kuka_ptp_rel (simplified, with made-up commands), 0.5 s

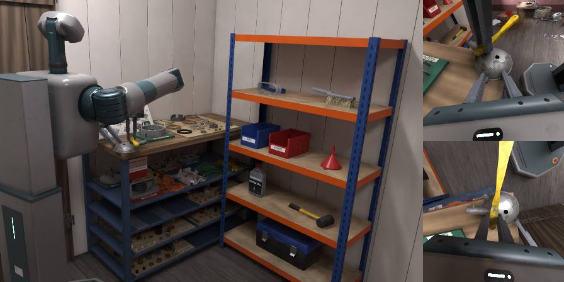R joints 98 -3 -108 80 -80 69 29, 593 152 929, 4 8 -100, -79 62 1, 21. L joints 86 63 -110 103 -47 39 -73, 567 236 890, 9 -74 -67, -99 -13 1, 47. Torso joints 709. Base. Camera -822 -1152 1470, 84 47 -28, 50 -86 4

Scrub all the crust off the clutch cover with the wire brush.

R: PTP_REL {A1 -0.65, A2 -1.62, A3 -0.05, A4 -2.98, A5 0.41, A6 0.94, A7 -1.42}
R: GRIP(0.3)
L: PTP_REL {A1 0.03, A2 -0.08, A3 -0.03, A4 -0.02, A5 -0.03, A6 -0.02, A7 0.09}
L: GRIP(46.6)
